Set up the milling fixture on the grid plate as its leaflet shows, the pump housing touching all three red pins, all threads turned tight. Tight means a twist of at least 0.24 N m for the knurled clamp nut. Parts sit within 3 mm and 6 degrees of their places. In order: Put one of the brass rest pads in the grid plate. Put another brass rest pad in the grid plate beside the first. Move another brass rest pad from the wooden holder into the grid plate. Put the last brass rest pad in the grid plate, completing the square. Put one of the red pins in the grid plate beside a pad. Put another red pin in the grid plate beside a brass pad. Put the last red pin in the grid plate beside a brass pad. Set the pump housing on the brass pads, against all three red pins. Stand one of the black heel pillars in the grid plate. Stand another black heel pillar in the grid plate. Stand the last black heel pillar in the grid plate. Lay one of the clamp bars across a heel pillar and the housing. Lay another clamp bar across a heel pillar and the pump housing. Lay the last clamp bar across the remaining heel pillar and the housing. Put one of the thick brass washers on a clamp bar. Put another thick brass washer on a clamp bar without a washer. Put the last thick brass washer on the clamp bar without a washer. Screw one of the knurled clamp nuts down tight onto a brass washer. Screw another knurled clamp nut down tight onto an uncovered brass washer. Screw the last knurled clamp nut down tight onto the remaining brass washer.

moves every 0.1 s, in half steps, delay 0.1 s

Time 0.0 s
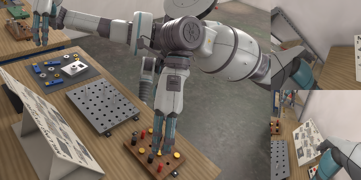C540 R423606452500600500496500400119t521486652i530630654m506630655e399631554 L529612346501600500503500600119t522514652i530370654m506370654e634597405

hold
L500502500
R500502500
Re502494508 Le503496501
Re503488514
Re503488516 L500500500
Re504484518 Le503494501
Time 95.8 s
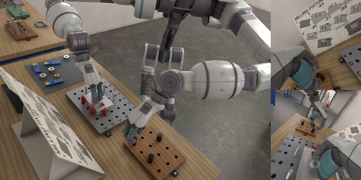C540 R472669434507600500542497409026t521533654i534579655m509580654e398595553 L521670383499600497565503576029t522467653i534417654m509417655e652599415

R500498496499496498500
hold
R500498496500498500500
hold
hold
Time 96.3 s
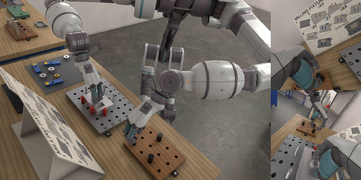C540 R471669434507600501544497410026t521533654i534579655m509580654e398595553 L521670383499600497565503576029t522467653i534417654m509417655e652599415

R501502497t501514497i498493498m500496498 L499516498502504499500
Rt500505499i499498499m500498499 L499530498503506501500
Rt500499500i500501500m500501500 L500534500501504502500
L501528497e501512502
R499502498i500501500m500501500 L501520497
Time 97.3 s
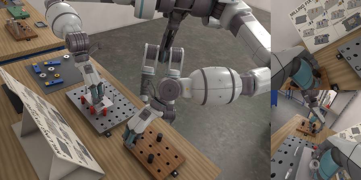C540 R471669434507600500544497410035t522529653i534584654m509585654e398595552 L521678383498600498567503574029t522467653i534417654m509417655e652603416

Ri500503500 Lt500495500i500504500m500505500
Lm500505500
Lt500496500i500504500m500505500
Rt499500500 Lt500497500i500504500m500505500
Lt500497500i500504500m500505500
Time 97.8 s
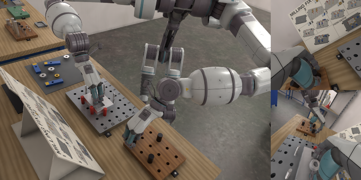C540 R471669434507600500544497410046t522523653i534590655m509590654e398595552 L520678383498600498567503574018t522461653i534422654m509424655e652603416

Rt499501500 Lt499502500i500504500m500501500
Li500504500
Rt500502500 Li500505500
Lt500498500i499500500m500502499
Rt500502500 Lt501493499i499501499m500504499
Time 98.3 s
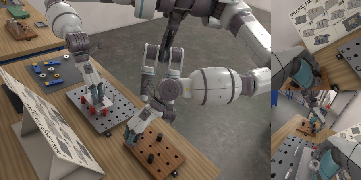C540 R471669434507600501544497410046t521524653i534590655m509590654e398595553 L520678383498600498567503574016t521463653i534427655m509426655e652603416

Rt500502500 Li499501499
R500488500498502501500t500503500i500497500m500497500 Lt501493498i500503498m500504498
R500462500498506501500t500501500i500499500m500499500e502500513 Lt500493498i500504499
R484444512500514500500t500505500i500498500m500498500 Lm500505498
R458442532501524502500t500509499i499496499m500496499 Lt500492498
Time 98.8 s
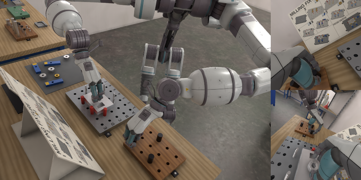C540 R471664434507600500541497409042t522526653i534588655m509589654e398595554 L520678383498600498567503574013t522460653i534427654m509427654e652603416

R432454548499532503500t500502500i500498500m500498500 Li499504499
R419476562501536502500t500501500i500499500
R410498566501536502500t500497501e556544620
R407510565501536502500e560536615 Lt500491498
R409514564501536502500t500499500e561526604
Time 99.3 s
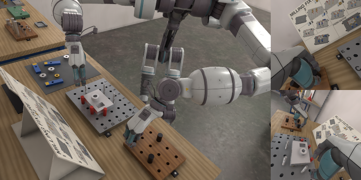C540 R454656447506600498515497401035t521530653i533586654m509587654e409607581 L520678383498600498567503574013t521460653i534427654m509427654e652603416

R410516566502536504500
R409516564502536504500 Lt501491498m499506498
R409518564502536504500
R409518564502536504500 Lt501490497i499505498
R407518565502536504500e557512562
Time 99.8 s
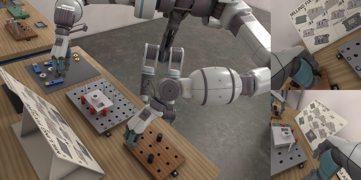C540 R427660466503600497479497402036t521529653i533586654m509587654e426614606 L520678383498600498567503574012t521460653i534427654m509428655e652603416

R407518565501536502500e551506551
R409516564501534502500
R409516564502534504500
R409518564502536504500
R409520564502536504500
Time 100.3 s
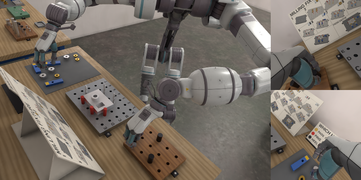C540 R403665484501600497448498414036t521529653i533586654m509587654e440617619 L520678383498600498567503574012t521460653i534427654m509428655e652603416

R409522564504536503500
R417530558504536503500
R428538548502536504500e518526500
R448544534502532504500e514528497
R473546518502526504500
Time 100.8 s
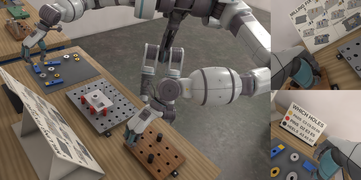C540 R381672499499600498423498436036t521529653i533586654m509587654e448623623 L520678383498600498567503574012t521460653i534427654m509428655e652603416

R489536505501518502500
R498518501
R502506499503502501500
hold
hold
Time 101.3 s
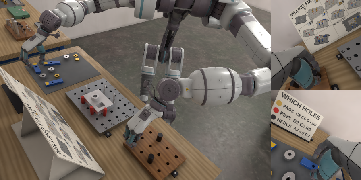C540 R379679501498600499417498445036t521529653i533586654m509587654e450628621 L520678383498600498567503574012t521460653i534427654m509428655e652603416

L500478500
L495456504
L478438524500502500500e487464491
L460436546e469464486
R498500501 L441442562499502498500e452472483
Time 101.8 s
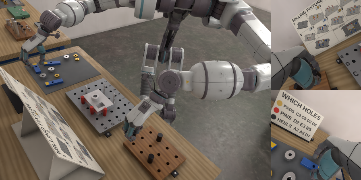C540 R379678501498600500417498445036t521529653i533586654m509587654e449628621 L519670385498600498567503574012t521460653i534427654m509428655e651599415

L432456571501502497500e438482483
L428464577502504499500e430486485
L427466578e425488487
L427468580500502500500t500490497i499504499m500506497e421490489
L427468578500504500500e418488491
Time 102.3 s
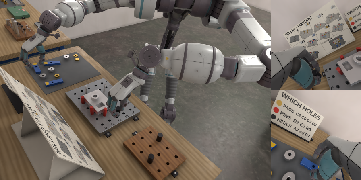C540 R379678501498600500417498445036t521529653i533586654m509587654e449628621 L499657406499600498569503572012t521460653i534427654m509428655e635594411

L427470578e415488495
L427470578500504500500e411488499
L427472578e408488502
L427478580500504500500e406500508
L426484581e405538515
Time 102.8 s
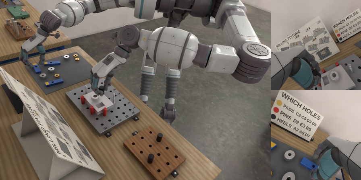C540 R379679501498600500417498445036t521529653i533586654m509587654e449628621 L480650427499600498571503570012t521460653i534427654m509428654e612591410

L425492579500504500500e404546522
L426508581e405530524
L427518578e407524528
L436548569500504500500e422570536
L447566555e443604543
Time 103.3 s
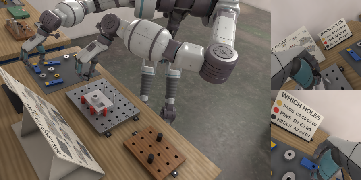C540 R379679501498600500417498445036t521529653i533586654m509587654e449628621 L460651448499600498573502568012t521460653i534427654m509428654e587599416

L466576536e469620546
L485574519498502501500e491618545
L495564507e506604539
L499548503e509578533
L501526502e507544519
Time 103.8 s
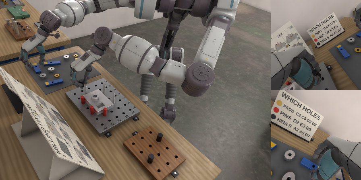C540 R379678501498600500417498445036t521529653i533586654m509587654e449628621 L453670455500600498575502567012t521460653i534427654m509428654e579627428

hold
L500500500
hold
L500500500
L500502500503500501500
L500504500504500503500
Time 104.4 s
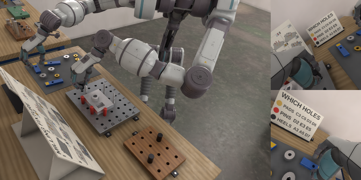C540 R379678501498600500417498445036t521529653i533586654m509587654e449628621 L453672455499600497575502567012t521460653i534427654m509428654e580633430

L500506500
L500508500
L499510498
L501510497
hold
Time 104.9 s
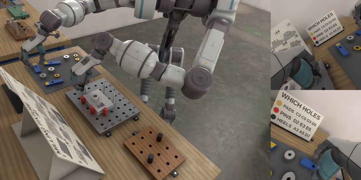C540 R379678501498600500417498445036t521529653i533586654m509587654e449628621 L453674455498600499575502567012t521460653i534427654m509428654e581635431

hold
hold
L500504500
L500510500
L500512500502500499500
L500508500t499492498i500503499m500504498
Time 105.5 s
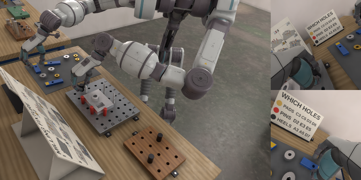C540 R379678501498600500417498445036t521529653i533586654m509587654e449628621 L453676455498600499575502567012t521460653i534427654m509428654e581636431

L500504500t500497500i500501500m500501500
Lt500501500i500499500m500499500
hold
Lt500501500i500499500
Lt500501500i500499500m500499500
Lt500503500i500497500m500497500
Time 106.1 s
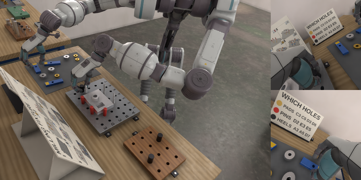C540 R379678501498600500417498445036t521529653i533586654m509587654e449628621 L453677455498600500575501567016t521462653i534426654m509426654e581636431

Lt500506500i500493500m500491500
Lt500505500
Lt500502500m500495500
L500496500t500499500
L500474500
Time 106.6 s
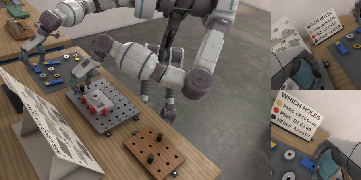C540 R379678501498600500417498445036t521529653i533586654m509587654e449628621 L453677455499600500575501567029t521467653i534419654m509418654e581636431

L502448499t501500500i500499500m500499500e494472487
L515424490500504500500e507458477
L532412478500506500500t500501500e525456470
L559426460500508500500e555440453
L578448449500508500500e585430446
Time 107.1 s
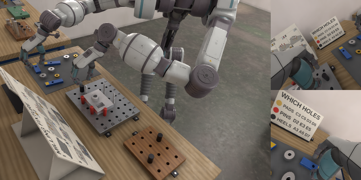C540 R379679501498600499417498445036t521529653i533586654m509587654e449628621 L456662453498600499576502565029t522467653i534418654m509417654e583629427

L589468437500508500500e604450454
L593480435500510500500e612476470
L597496433501510497500e617490481
L595500434499510498500e619490489
L595506434500512500500e620494495
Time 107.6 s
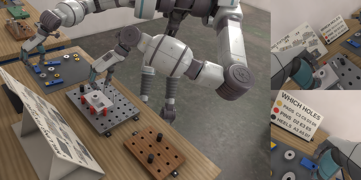C540 R379678501498600499417498445036t521529653i533586654m509587654e449628621 L482654435498600499582502558029t521467653i534418654m509417654e610618416

L595510434502512499500e620502504
L595512434502510499500e614512516
L596510436500510500500
L596512436499510498500
L593512435499510498500
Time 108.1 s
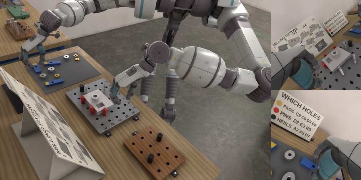C540 R379678501498600499417498445036t521529653i533586654m509587654e449628621 L507656418498600498587503549029t521467653i534418654m509417654e642619418

L593512435500512500500
L595514434500510500500
R500500500 L593516435500510500500e588482531
L592522438502510499500e579482530
L588534439500508500500e569492533
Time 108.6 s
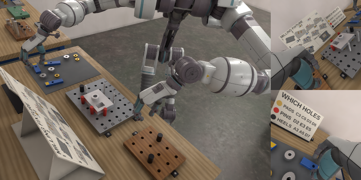C540 R379678501498600499417498445036t521529653i533586654m509587654e449628621 L532660400498600498592503539029t521467653i534418654m509417654e669616425

L578546445500506500500e559502534
L554558460500506500500
L530564479500506500500
L512558492
L503540496
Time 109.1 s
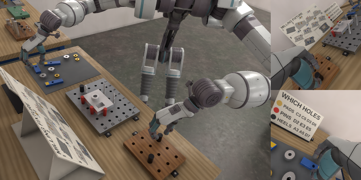C540 R379678501498600499417498445036t521529653i533586654m509587654e449628621 L548674390497600499594503534029t521467653i534418654m509417654e681618433

L498518501
L499506503
hold
Lt500498500i500501500m500502500
Lt500495500i500505500m500505500
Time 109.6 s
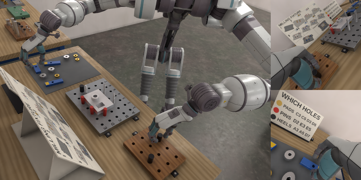C540 R379678501498600499417498445036t521529653i533586654m509587654e449628621 L548677390497600499594503534029t521467653i534418654m509417654e681620434

hold
Lt500496500i500505500m500505500
Lt500496500i500505500m500505500
Lt500496500i500505500m500505500
Lt500496500i500505500m500505500
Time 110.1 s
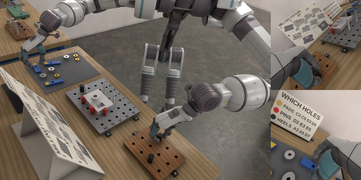C540 R379678501498600500417498445036t521529653i533586654m509587654e449628621 L547677390497600499594503534016t521461653i534424655m509424655e681620434

Lt500499500i499501500m500501500
Lt500495499i499502499m500502499
Lt501490497i499504498m500503498
Lt501488496i499506498m500505497
hold
Lt501489497i499507498m500506498
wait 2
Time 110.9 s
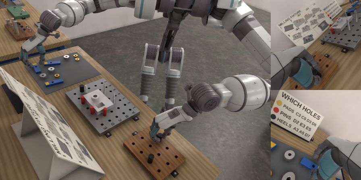C540 R379678501498600500417498445036t521529653i533586654m509587654e449628621 L547678390497600499594503534013t522459653i534426655m509426654e681620434

L500480500
L497458504500502500500
L480444523500508500500
L462442545500512500500e481472478
L446450564500514500500e469478473
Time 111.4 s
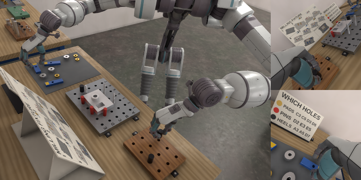C540 R379678501498600499417498445036t521529653i533586654m509587654e449628621 L547672391497600499594503533012t521459653i534426655m509427654e681617433

L436464575500516500500e460490473
L432478580502518499500
L431476578500520500500
L432480580501520502500
L433480581501520502500
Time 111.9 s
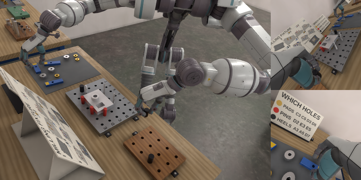C540 R379678501498600500417498445036t521529653i533586654m509587654e449628621 L531662409497600499598503518012t521459653i534426655m509427654e670615425

L433482581501522502500e434498474
L432482580501522502500e430496474
L430486581503522501500e424500477
L431490582502522499500
L433496581500520500500
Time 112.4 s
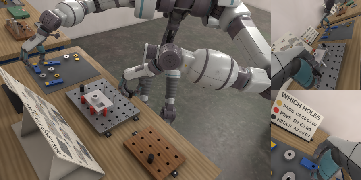C540 R379678501498600500417498445036t521529653i533586654m509587654e449628621 L511657433496600500600504497012t521459653i534426655m509427654e651615419

L433504581501520502500
L434516579501520502500
L439530572501518502500
L453546554501516502500e444528505
L468556535501514502500e466528508
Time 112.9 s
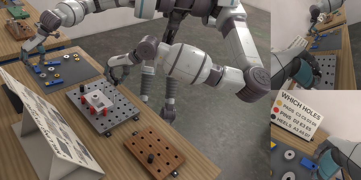C540 R379679501498600500417498445036t521529653i533586654m509587654e449628621 L494660454497600501598503478012t521459653i534426655m509427654e629620417

L485552519501512502500
L496542506501510502500
L500522500
L502508499
hold
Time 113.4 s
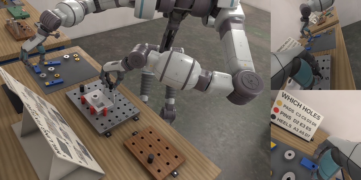C540 R379678501498600500417498445036t521529653i533586654m509587654e449628621 L489672459496600502595504468012t521459653i534426655m509427654e624626419

hold
L501502502
L501506502
L498508501
L500506500
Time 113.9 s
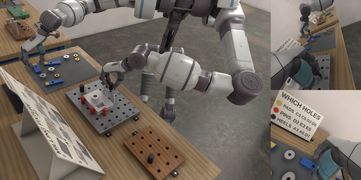C540 R379679501498600500417498445036t521529653i533586654m509587654e449628621 L489673460496600502595505469012t521459653i534426655m509427654e625626419

L500508500
L500508500
L500506500
Lt502488497
hold
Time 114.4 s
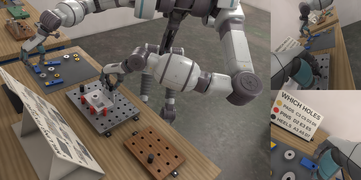C540 R379678501498600500417498445036t521529653i533586654m509587654e449628621 L489675460496600502595505469012t521459653i534426655m509427654e625627419

hold
L500504500
L500510500
L500510500
L500508500t501491498i499505499m499504498
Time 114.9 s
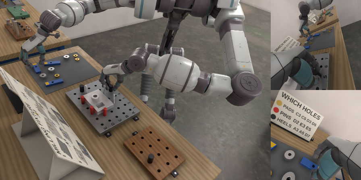C540 R379679501498600500417498445036t521529653i533586654m509587654e449628621 L489676460496600502595505469012t522459653i534426655m509427654e625628420

Lt500497499i500502499m500502499
Lt500501500i500499500m500499500
L500502500
Lt500501500i500499500m500499500
Lt500501500i500499500m500499500
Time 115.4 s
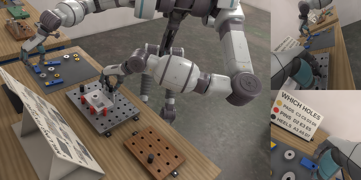C540 R379678501498600500417498445036t521529653i533586654m509587654e449628621 L489677460496600502595505469015t521461653i535425655m509426655e625629420

Lt500503500i500497500m500497500
Lt500506500i499493500m500492500
Lt500505500i499494500
Lt500502500i499497500m500496500
L500496500
L500476500
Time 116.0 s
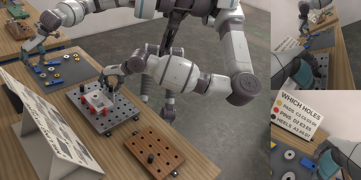C540 R379678501498600500417498445036t521529653i533586654m509587654e449628621 L489677460496600502595505469028t521466653i534418655m509418655e625629420

L500450500t500501500i500499500
L503422496500496500500m500499500
L509412487500490500500e504448480
L523430456500488500500
L538462422502486499500
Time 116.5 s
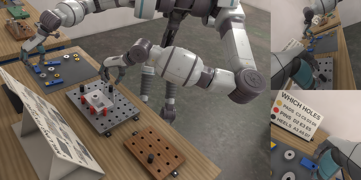C540 R379679501498600499417498445036t521529653i533586654m509587654e449628621 L490662458496600501596505472029t521467653i533417655m509417655e625621417

L549488405502484499500
L551500400500484500500
L549508400499482498500e565488506
L549510403499482498500e559488507
L549510403499482498500e556492511
